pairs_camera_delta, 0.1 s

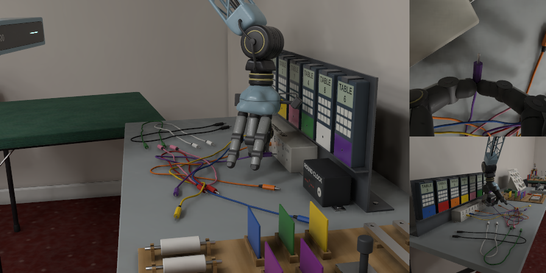R 133 47 1203, -2 99 17, -42 14 -89, 0, tips 0 -14 157, 30 109 169, 0 8 159, -30 106 172. Base. Camera 411, -3 -96 -27

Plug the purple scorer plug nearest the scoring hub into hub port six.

position x=+0 y=-5 z=-2 rotation rx=-0.8 ry=-0.2 rz=+0.5 thumb thumb_x=+0 thumb_y=+4 thumb_z=-2 index index_x=+0 index_y=-8 index_z=+5 middle middle_x=+0 middle_y=-6 middle_z=-3 ring ring_x=+0 ring_y=+2 ring_z=-2 | base forward=+0 left=+0 turn_left=+0.0
